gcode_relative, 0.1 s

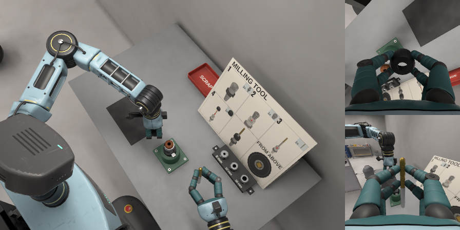R 372 -171 306, 43 90 0, 90 -43 0, 7, tips 19 -11 131, 19 12 131, -19 12 131, -19 -11 131. L 405 90 161, 0 0 -100, 66 75 0, 31, tips 19 23 130, 19 -24 130, -19 -21 130, -19 21 130. Base. Camera 169 -318 1189, 28 35 -89, 74 -67 -4

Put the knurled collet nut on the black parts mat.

T1 G91 G1 X0.0 Y0.0 Z0.0 A0.0 B0.0 C0.0 S0.0
T2 G91 G1 X-1.6 Y14.1 Z-7.1 A0.0 B-0.1 C-8.4 S16.4
